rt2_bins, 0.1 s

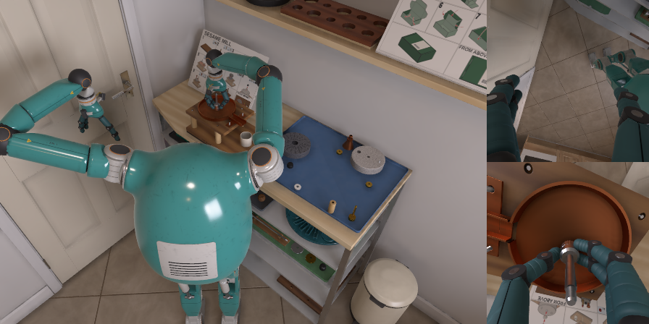R 541 -38 148, 0 0 -100, 30 95 0, 16, tips 0 -17 145, 12 16 146, -12 17 146. L 251 378 239, 0 -1 -100, -35 -94 1, 126, tips 0 75 145, 12 -74 147, -12 -74 147. Base. Camera -797 -186 1198, 69 2 -73, 2 -100 0

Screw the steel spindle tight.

0 128 128 128 128 128 140 217 128 127 128 128 129 128 128 129 128 128 128 128 128 128 128 0 128 128 128 128 128 128 128 128 128 128 128 128
